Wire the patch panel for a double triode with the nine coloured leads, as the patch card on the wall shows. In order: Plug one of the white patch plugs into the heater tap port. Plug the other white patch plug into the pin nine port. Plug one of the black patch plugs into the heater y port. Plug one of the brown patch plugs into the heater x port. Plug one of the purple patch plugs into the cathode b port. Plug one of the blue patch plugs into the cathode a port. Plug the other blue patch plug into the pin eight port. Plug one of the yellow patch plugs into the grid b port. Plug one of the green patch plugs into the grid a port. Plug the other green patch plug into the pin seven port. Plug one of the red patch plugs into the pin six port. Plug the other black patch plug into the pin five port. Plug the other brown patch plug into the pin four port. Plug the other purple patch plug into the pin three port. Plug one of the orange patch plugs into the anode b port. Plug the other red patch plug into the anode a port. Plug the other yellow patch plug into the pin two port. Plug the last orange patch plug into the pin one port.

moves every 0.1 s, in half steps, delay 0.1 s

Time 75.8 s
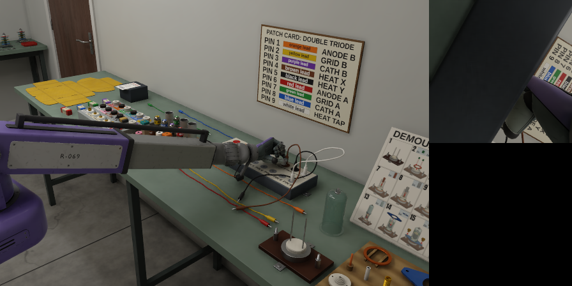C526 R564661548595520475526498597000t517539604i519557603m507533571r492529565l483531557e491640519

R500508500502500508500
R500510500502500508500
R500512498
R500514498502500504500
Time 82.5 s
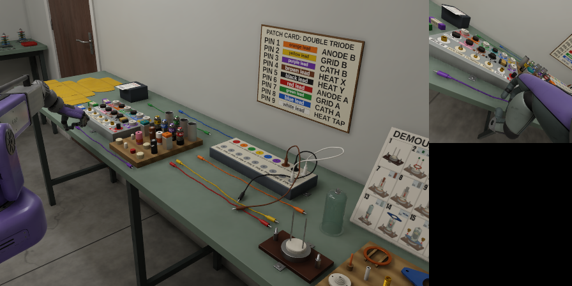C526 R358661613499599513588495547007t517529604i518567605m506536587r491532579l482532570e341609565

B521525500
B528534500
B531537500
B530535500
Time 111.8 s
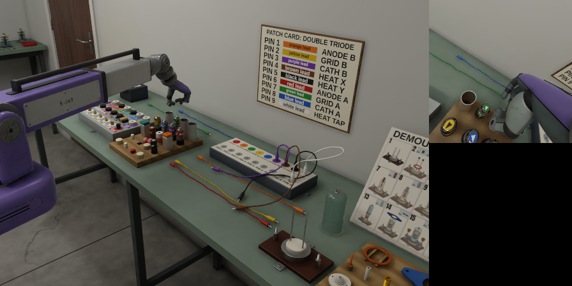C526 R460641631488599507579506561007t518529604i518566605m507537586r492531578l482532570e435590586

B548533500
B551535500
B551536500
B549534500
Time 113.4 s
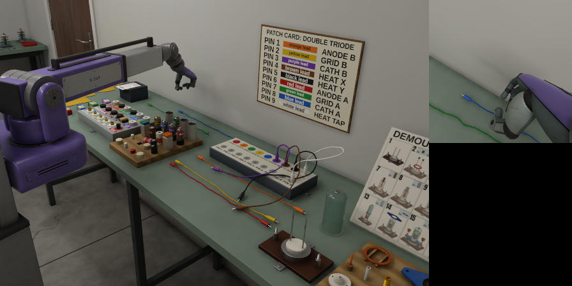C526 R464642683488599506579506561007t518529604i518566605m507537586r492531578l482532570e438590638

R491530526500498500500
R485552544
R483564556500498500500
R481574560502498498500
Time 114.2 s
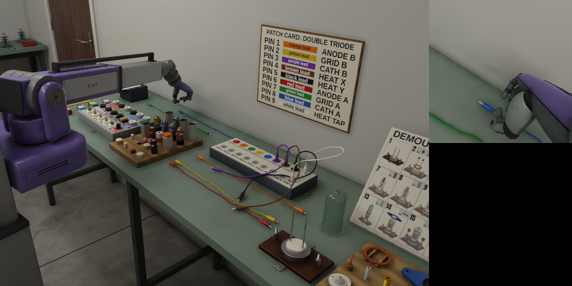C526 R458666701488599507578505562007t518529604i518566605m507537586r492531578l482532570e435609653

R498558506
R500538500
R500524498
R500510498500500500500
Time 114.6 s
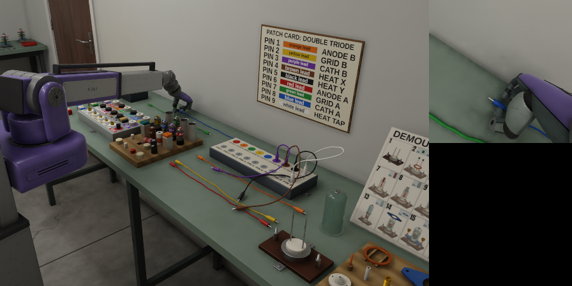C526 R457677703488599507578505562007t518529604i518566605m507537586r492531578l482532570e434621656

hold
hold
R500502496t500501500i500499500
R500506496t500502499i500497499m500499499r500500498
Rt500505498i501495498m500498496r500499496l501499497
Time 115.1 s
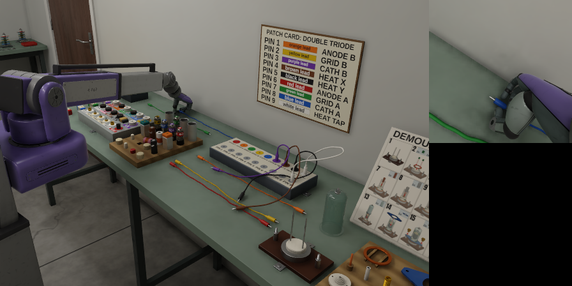C526 R458679703489599507578505562007t518529604i518566605m507537586r492531578l482532570e434622657

Rt500506498i501495498l502499496
Ri500496499m500498496r500499496
Rt500504500i500497500m500498496r500499496l502500496
Ri500497500m500498496r500499496l501499496
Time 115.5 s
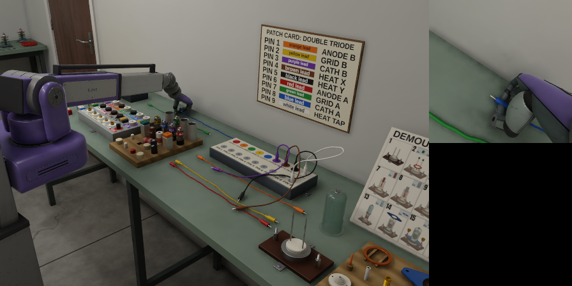C526 R458679703488599507578505562000t518535602i519560602m507534582r492530575l483531566e434623656

Rt500503500i500497500m500499496r500499496l501499496
Rt501504499i501496499m500499496r500499496l501499496
Rt501505498m500499496r500499496l501500497
R500498498i501496499m500499496r500499496l501500497
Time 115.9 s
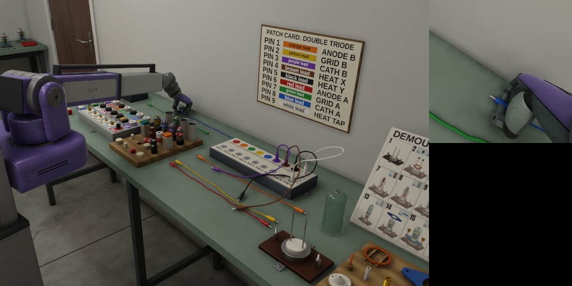C526 R458679703488599507578505562000t518537603i519559603m507533577r492529570l484530561e434623656

R500496498t500505498m500499496r500499496
R500492498i500495498m500500496r500499496l500501498
R500488498r500500496
R500482498
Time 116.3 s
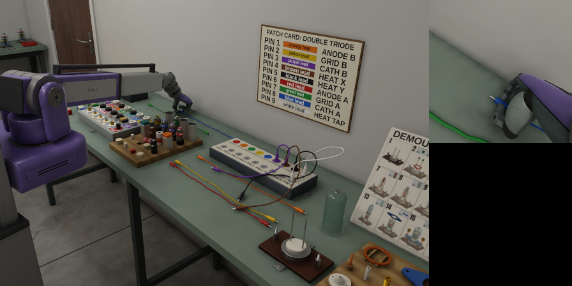C526 R457679703488599506578505562000t518537603i519559603m507532572r492528566l484530558e434623656

R500476498m500501498l500500499
R500470498
R500468498r499501498
R500472496
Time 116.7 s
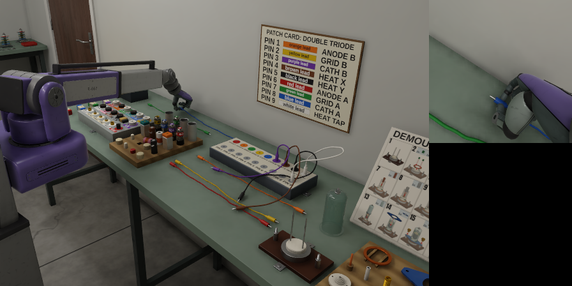C526 R457674703488599507578505562000t518537603i519559603m507533570r492528565l483531556e434619656

R500480496
hold
R500492498
hold
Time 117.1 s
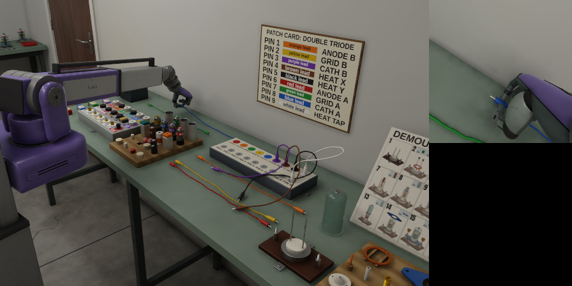C526 R457671703488599506578505562000t518537603i519559603m507533570r492529564l483531556e434616656

hold
hold
R500468490504500498500
R498436482506500496500
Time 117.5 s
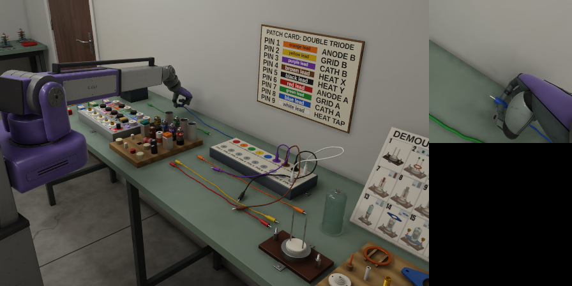C526 R457671703488599507578505562000t518537603i519559603m507533570r492529564l483531556e434616656

R495404472510502496500
R493392466512502496500
R493382462512502494500
R493378460512500494500
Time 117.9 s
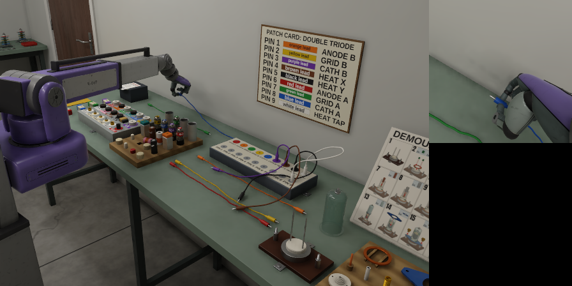C526 R456652698492599514579498562000t518537603i519559603m507533570r492529564l483531556e432603649

R493380460512498492500
R493380460512496490500
R493382460510496486500
R493382460508496486500
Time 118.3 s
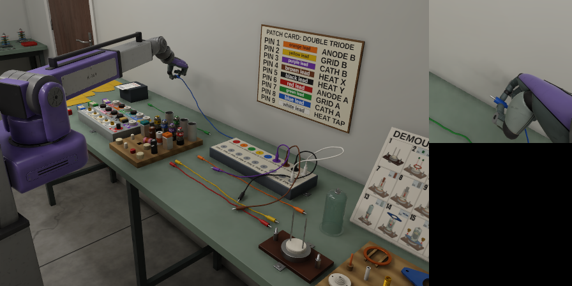C526 R455627691497598522577488562000t518537603i519559603m507533570r492529564l483531556e428585638

R493382462504494486500
R493380462502494486500
R493380460500494486500
R493384460498494486500
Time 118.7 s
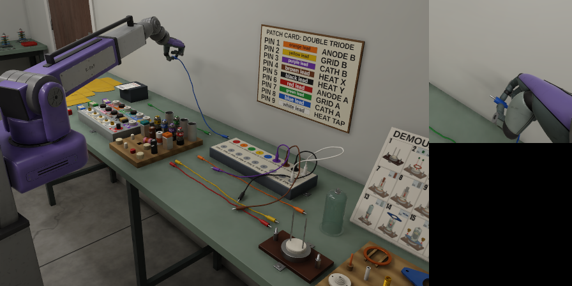C526 R454604683506597525573479565000t518537603i519559603m507533570r492529564l483531556e424567628

R497382456496496484500
R503388450494496482500
R519404436494498482500
R538424423492502482500
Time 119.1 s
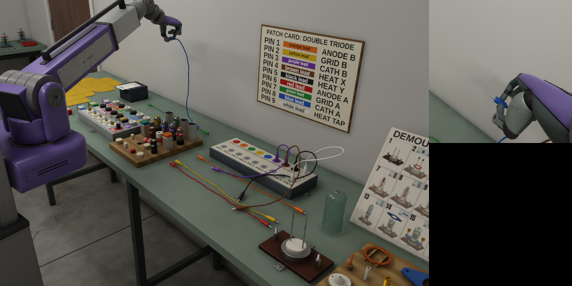C526 R454581674517596523568472568000t518537603i519559603m507533570r492529564l483531556e420550620

R556464415488504480500
R568504416486506480500
R576540420484504478500t500504499i500496499
R576558428483502476500t500503500i500497499
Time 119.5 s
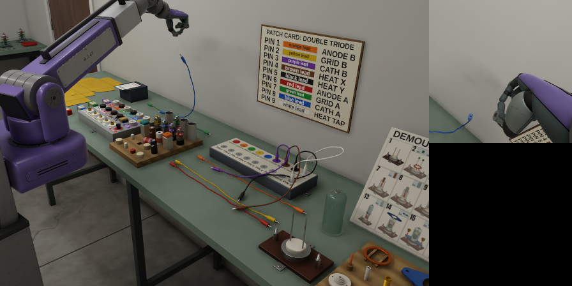C526 R466576658530594515566468568000t518541601i520555601m507533570r492529564l483531556e423544609

R569568436483500474500t500499503i500499501m499504517r499502514l499502515
R545546457488500482500t500501503i500499501
R518518480t500502502
Rt500499500i500499500
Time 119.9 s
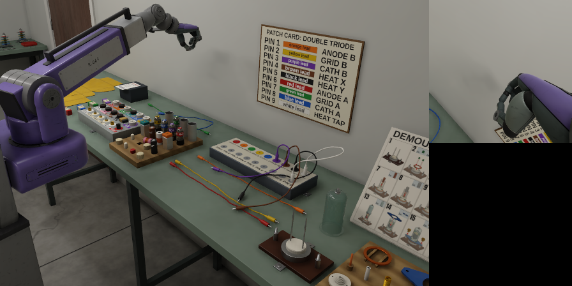C526 R478586647543590506561465571000t518541604i520554603m506536584r491531577l482532569e429556601

Rt500500498i500497498m500499500r500500499l501500500
R500498498m500498496r501499496l501499497
Rt501503498i501496497l502499496
Rt501504498i501496497m500498496r500499496l502499496
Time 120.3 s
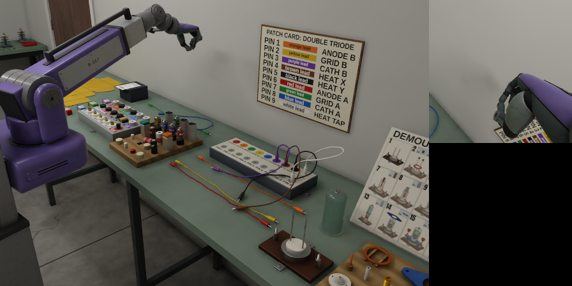C526 R478586647544590506561465571000t517541603i520553602m506535584r492531577l482532568e429556601

Rt500502500i500499499m500498496r500499496l502500496
Rt500501500m500499496r500499496l501500497
Rr500499496l500500498
Rm500500498r500500497
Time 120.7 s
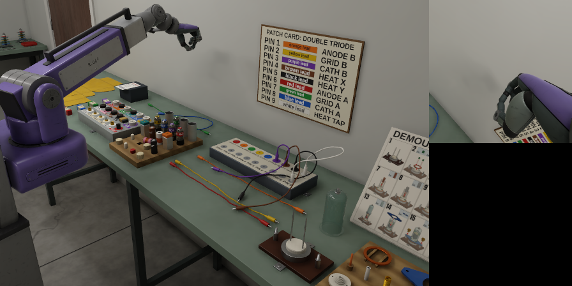C526 R478586647544590506561465571000t518541603i520553602m506533580r492529572l483531564e429556601

R498504500500498500500
R492524514498496504500t500497501i499503501m500501502r500501501l500500502
R483550530496490508500t499492501i498510502m500502504r500501503l500501504
R473576545492484512500t499489502i498513503m500503505l499501505
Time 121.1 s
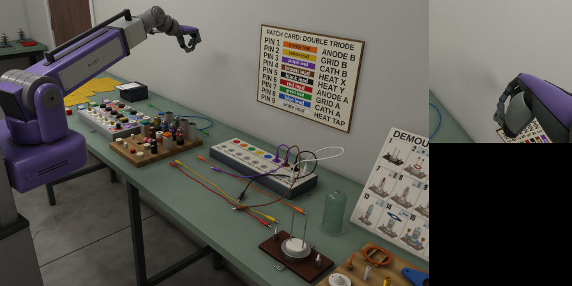C526 R477590649542591506560467573000t517540604i520554603m506534580r492530572l483531564e429558601

R467590555492480516500t500490500m500501503r499501503l499501504
R465600561494476520500m500501503r499501503
R465600563496474522500t501498499l500501502
R465600563495474524500m500501502r500500502l501501502
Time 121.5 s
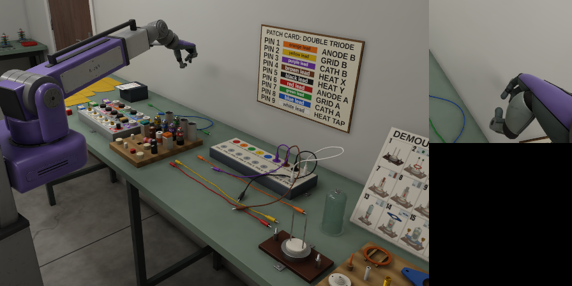C526 R470609661531595506552478582007t517529604i518566605m506536584r491531576l481532568e430568610

R465600561495474526500m500500502
R467604563495472528500
R467602563495474530500l500500501
R467602563493476530500
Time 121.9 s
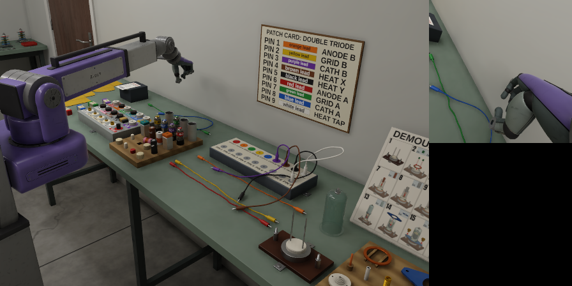C526 R462630674513599506539489592007t518529604i518566605m506536586r491531578l482532569e435582620

R467600563493478528500l500500501
R467598563493478526500
R467596559494482522500
R473578549494486516500
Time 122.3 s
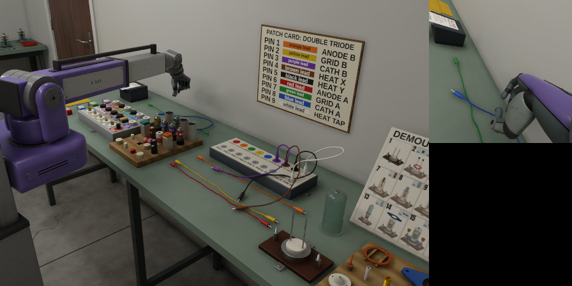C526 R455651687494600501525501597007t518529604i518566605m506536587r491531578l482532570e442597635

R481554536496492510500
R490526516498496506500
hold
hold
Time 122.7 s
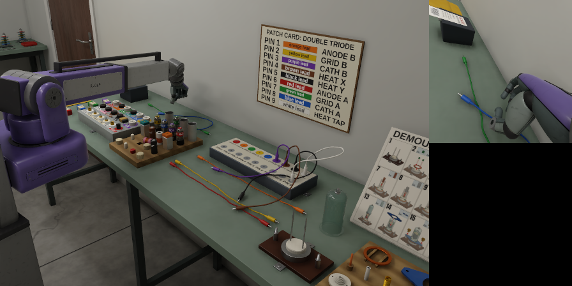C526 R451661693487599497520505598007t518529604i518566605m506536587r491531578l482532570e443607644

hold
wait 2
R484504500
R466512503
R446522505502502500500
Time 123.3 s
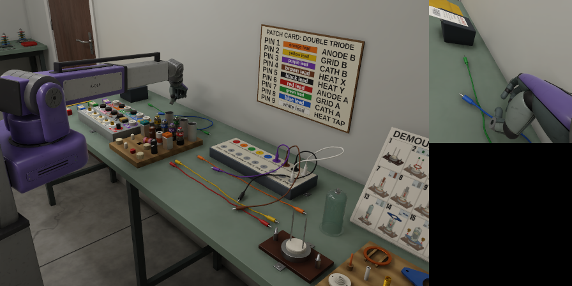C526 R449662694487599497520505598007t518529604i518566605m506536587r491531578l482532570e443607644

R434530505502506500500
R434542505502508500500
R448550505500506500500
R470548501498504500500
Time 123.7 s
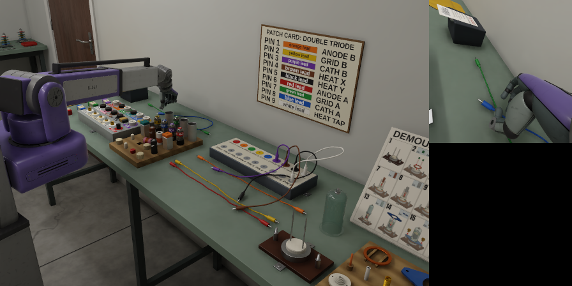C526 R436670695487599499524504597007t518529604i518566605m506536587r491531578l482532570e431613645

R488540500
R498530498
R502520498
hold
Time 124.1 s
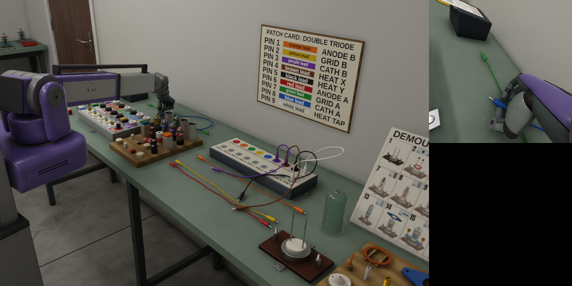C526 R434678696487599498525505597007t518529604i518566605m506536587r491531578l482532570e428621646

hold
hold
R500504496t500501500i500499500
R500508496t500504499i501496499m500499498r500500497l501500499
Rt500505498i501495498m500498496r500499496l502499496
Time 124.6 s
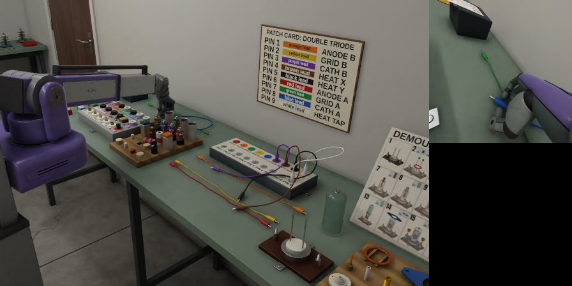C526 R434679696487599498525505597006t518530604i518565604m506536586r491531578l482532570e428622646

Rt500505498i500495499m500498496r500499496
Rt500504499i500497500m500498496r500499496l502499496
Rt500503500i500498501m500498496r500499496l501499496
Rt500503500i500498501m500499496r500499496l501499496
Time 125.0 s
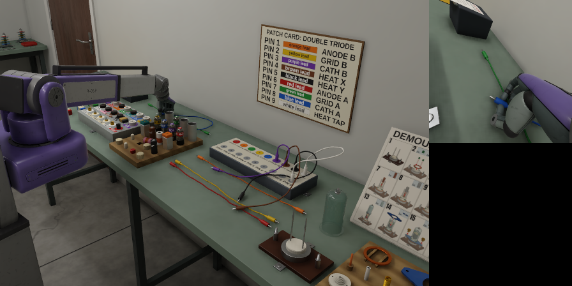C526 R434679695487599498525505597000t518535602i519560602m507534582r491530574l483531565e428623646

Rt500504499i500497500m500499496r500499496l501499496
Rt500505499i500496499m500499496r500499496l501500496
Ri501496499m500499496r500499496
R500500498m500499496r500499496
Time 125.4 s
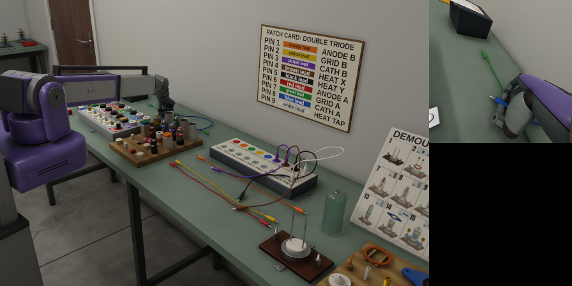C526 R434679695487599498525505597000t518537602i519559602m507532577r492529570l484530560e428623646

R500498498m500499496r500500496l500501498
R500494498m500500497r500500496
R500490498
R500482498t501505498i501494498m500501498r500500497
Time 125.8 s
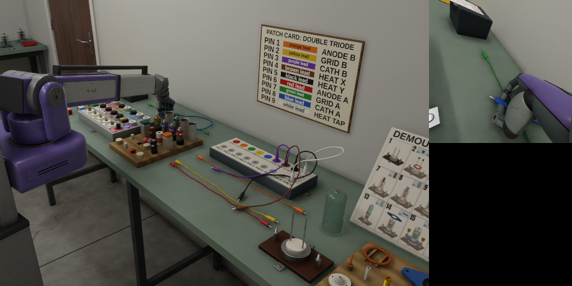C526 R434679695487599498525505597000t518537603i519559603m507531572r492529566l483531557e428622646

R500474498
R500470498
R500470498
R502474498
